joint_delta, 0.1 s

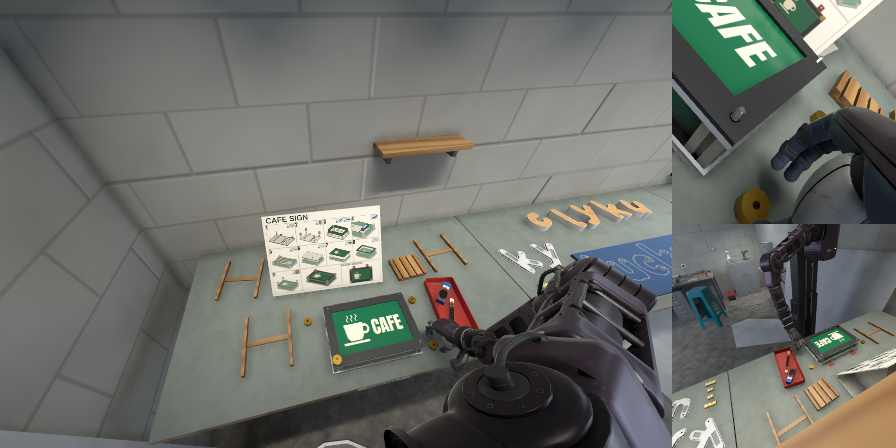R joints 35 77 -119 86 -65 -32 164, 241 -447 863, 0 0 -100, 100 -9 0, 38, tips 12 14 104, 20 65 105, 5 65 106, -8 33 55, -18 33 50. Torso joints 877. Base. Head -28 42. Camera 123 -43 1605, 66 -34 -67, -47 -89 0

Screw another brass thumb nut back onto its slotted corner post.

R491486501482495495512499t500500501i500500500m500500500r500500499l500500500 B500500500
